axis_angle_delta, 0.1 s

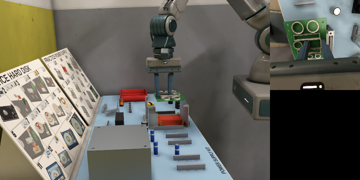R 461 194 136, 0 0 -100, 98 18 0, 31. Base. Camera 421 1097 369, 15 -96 -24, -99 -14 -3

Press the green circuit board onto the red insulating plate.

position: 1.3 -4.4 -1.4; rotation: -1.00 0.08 -0.04 0.2; gripper: 2.5
base: 0.0 0.0 0.0
